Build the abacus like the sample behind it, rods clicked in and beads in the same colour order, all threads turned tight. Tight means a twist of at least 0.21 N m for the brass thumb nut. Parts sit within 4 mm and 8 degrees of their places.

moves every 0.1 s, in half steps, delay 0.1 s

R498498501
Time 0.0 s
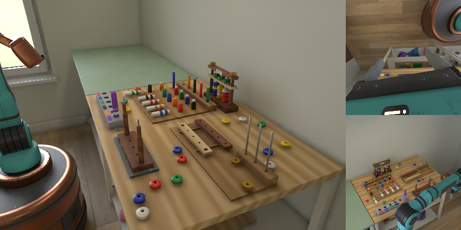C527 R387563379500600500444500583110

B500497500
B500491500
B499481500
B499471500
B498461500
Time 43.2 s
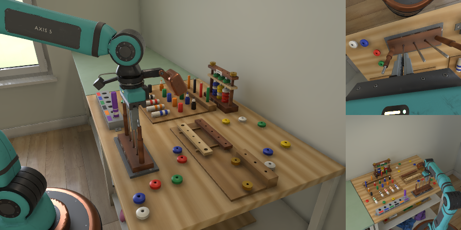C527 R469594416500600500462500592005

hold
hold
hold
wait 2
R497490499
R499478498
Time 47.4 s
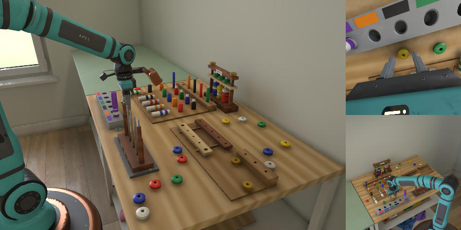C527 R447620507500600500465500594046

R499526498
R499516498
hold
R499500498
hold
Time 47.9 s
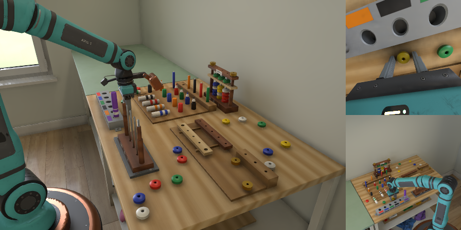C527 R447625507500600500465500594046

R499498498500500500460
R500498500500500500460
R500498500500500500464
hold
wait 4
R499486498
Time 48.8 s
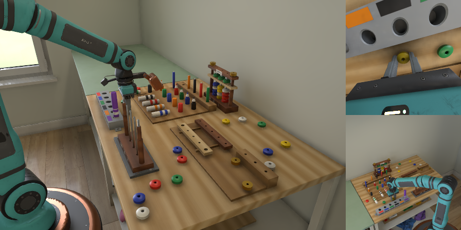C527 R447625507500600500465500594031

R501470496
R505444485
R515422471
R527412450500498500500
R535410432
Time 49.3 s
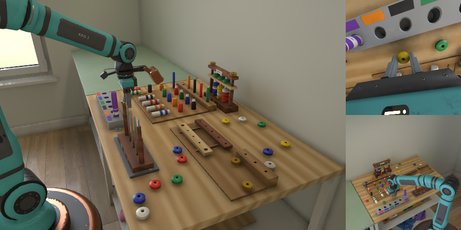C527 R449614504500600500465500594031

R541418418
R543424411
R540432403
R539436399
R535440394499498498500
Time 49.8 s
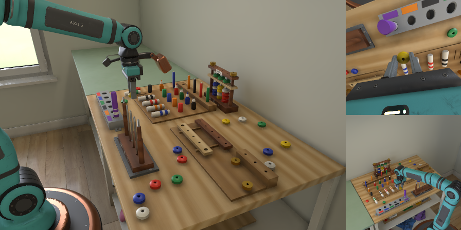C527 R458597485500600501464499593031

R532444393
R527444391
R522446388498498501500
R518446388
R511448386
